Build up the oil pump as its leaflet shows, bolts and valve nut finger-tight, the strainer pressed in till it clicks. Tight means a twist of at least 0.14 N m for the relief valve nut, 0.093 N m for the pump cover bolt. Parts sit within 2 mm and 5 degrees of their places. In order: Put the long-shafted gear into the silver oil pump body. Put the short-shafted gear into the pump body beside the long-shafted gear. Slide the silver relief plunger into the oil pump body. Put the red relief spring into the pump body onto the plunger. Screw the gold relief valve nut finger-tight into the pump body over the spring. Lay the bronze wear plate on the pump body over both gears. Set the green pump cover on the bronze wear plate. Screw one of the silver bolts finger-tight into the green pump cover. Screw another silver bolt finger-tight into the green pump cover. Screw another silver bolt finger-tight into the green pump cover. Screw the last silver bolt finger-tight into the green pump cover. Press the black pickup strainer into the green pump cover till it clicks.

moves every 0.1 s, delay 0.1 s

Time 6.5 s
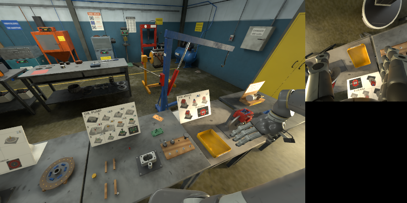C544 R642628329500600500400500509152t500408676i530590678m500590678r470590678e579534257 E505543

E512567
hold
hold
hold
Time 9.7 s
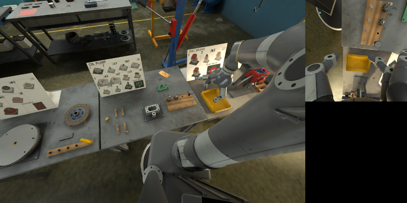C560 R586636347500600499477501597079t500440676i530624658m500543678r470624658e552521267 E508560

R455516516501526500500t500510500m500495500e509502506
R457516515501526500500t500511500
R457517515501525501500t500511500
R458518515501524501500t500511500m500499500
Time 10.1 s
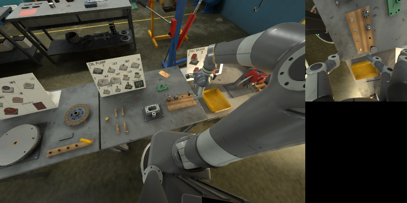C560 R566643354501600500517500599063t500451676i530624658m500537678r470624658e557522272 E508560

R460519515500524501500t500504499i500500499m500492498r500500499
R460521515500525500500t500504500i500501499m500499500r500501499
R460524514501525500500t500506499i500501499m500492499r500501499
R462526513501525500500t500503500i500503497m500504501r500503497
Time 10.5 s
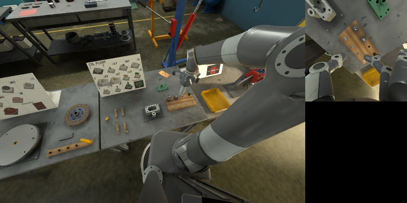C560 R545654361500600499557501582051t500459676i530621660m500533678r470621660e562526284 E508560

R468528511501523500500i500504496r500504496
R475529509501521500500
R484525505501517501500
R492519502501512501500i500503497r500503497e503507515
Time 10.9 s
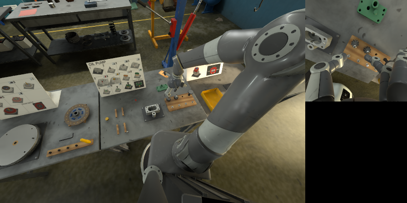C560 R534665365500600499578500563051t500461676i530621660m500536678r470621660e562531298 E508560

R498510501501506500500
hold
Ri500503497r500503497
hold
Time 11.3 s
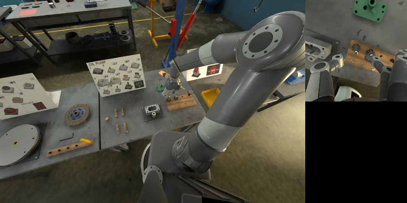C560 R533669365500600499583500556052t500461676i530620661m500536678r470620661e563532300 E508560

hold
Ri500503497r500503497
R500508500500498500500
R500521500500495500500i500503497r500503497
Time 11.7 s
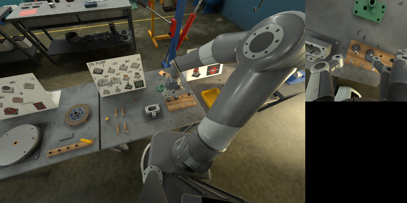C560 R533671366500600500582500557052t500461676i530618663m500536678r470618663e563533301 E508560

R500527500500494500500i500506494r500506494
R500524500501495500500i500507494r500507494
R500518500501496500500
R500514500500496500500i500503497r500503497
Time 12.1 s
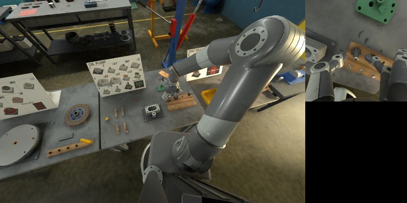C560 R533681365500600500577500564052t500461676i530622660m500536678r470622660e564538309 E508560

R500512501i500503497r500503497
R500510500i500502498r500502498
R500509500
R500509500i500505496r500505496
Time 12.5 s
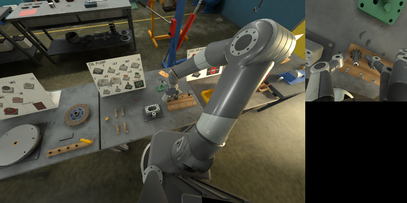C560 R533686366500600499576500565052t500461676i530621660m500536678r470621660e564540312 E508560

R500507500
R500503499
Ri500501499r500501499
hold
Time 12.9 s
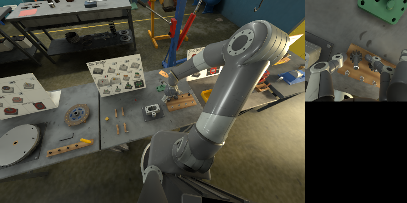C560 R533688365500600500576500565052t500461676i530625657m500536678r470625657e564541313 E508560

hold
Rt500505500m500495500
hold
Rt500505500m500495500
Rt500505500m500495500
Rt500505500m500495500
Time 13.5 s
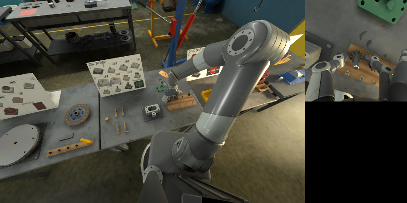C560 R533688365500600500576500565043t500466676i530625657m500532678r470625657e564541313 E508560

Rt500505500m500495500
Rt500505500m500495500
Rt500505500m500495500
Rt500501500m500499500
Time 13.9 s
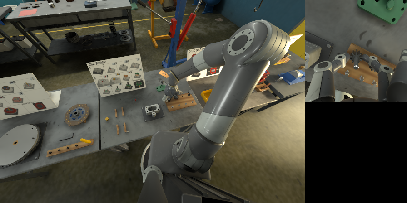C560 R533688365500600500576500565032t500471676i530625657m500526679r470625657e564541313 E508560

Rt500503499i500498502m500494498r500498501
Rt500507498i500495505m500489496r500495505
Rt500510496i500493506m500483494r500493506
Rt500510497i500492507r500492506
Rt500511497i500492506m500484495r500492506
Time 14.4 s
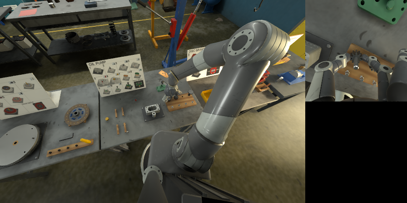C560 R533688365500600500576500565029t500472675i530619662m500525678r470618662e564541313 E508560

Ri500492506m500484495r500492506
Ri500492506r500492505
Ri500492505r500492505
Ri500493504r500492505
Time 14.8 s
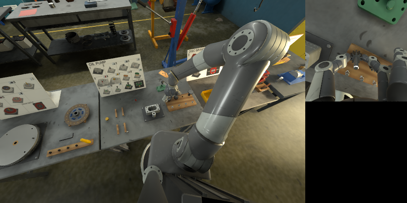C560 R533688365500600500576500565029t500473676i530610669m500525678r470608669e564541313 E508560

Ri500497502r500492505
R501499501i500495503r500492505
Ri500495503r500493504
Ri500497501
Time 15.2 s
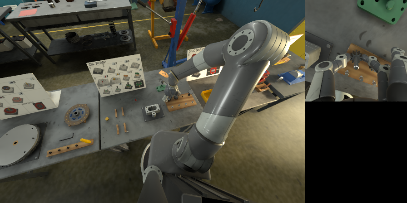C560 R533688365500600500576500565029t500472676i530603673m500525678r470600674e564541313 E508560

Ri500498501
Ri500498501
R500498500i500496502r500499500
R500494500e504498495
R500488500500499500500
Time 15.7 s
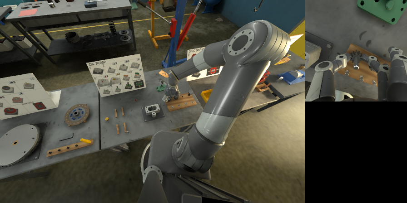C560 R533687365500600500576500565029t500472676i530599675m500525678r470597676e565541312 E508560

R499483498500497500500t500507498i500498501m500489497r500497501
R494479496500495500500t500505498i500498501m500491497
R484475489500492500500t500504499i500499500m500492498r500499500
R475473483500489500500t500505498m500491497
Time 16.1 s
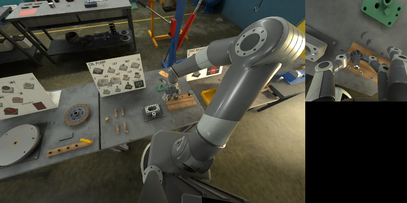C560 R530678363500600500570500571030t500472676i530597676m500525678r470594676e563536305 E508560

R466475477500488500500t500507498i500499500m500489497
R460480473499487500500t500508498i500499500m500488496
R458487472499486500500t500509497m500486495
R457492472500486501500t500510497i500499500m500484495e487494493
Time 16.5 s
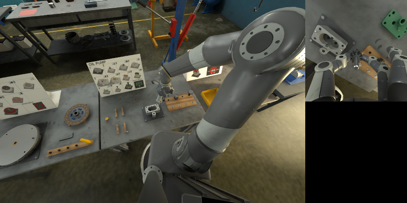C560 R513669352501600500555499584030t500472676i530595676m500525678r470595676e555529297 E508560

R458498472499487501500t500511496m500482494e489498500
R460503473499488500500r500499500e487501506
R468510479500490500500m500483494
R479515486500492501500
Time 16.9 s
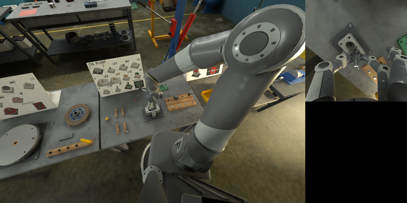C560 R496671341501600501539499592029t500473675i530595676m500525678r470594676e550529299 E508560

R490516493499495501500
R498514498
R500508499
hold
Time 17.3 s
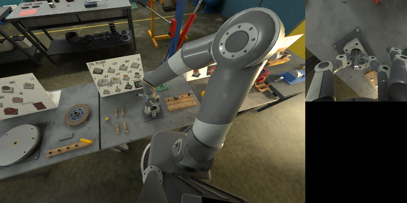C560 R494677338500600500534500594029t500473675i530595676m500525678r470594676e548532304 E508560

hold
hold
R500501501
R500503501
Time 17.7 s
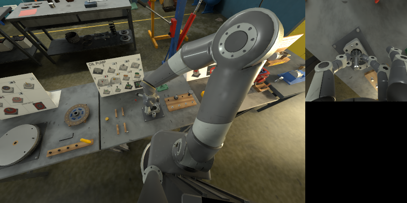C560 R494677339500600500534500594029t500473675i530595676m500525678r470594676e548532305 E508560

R500504500
R500504500
hold
hold
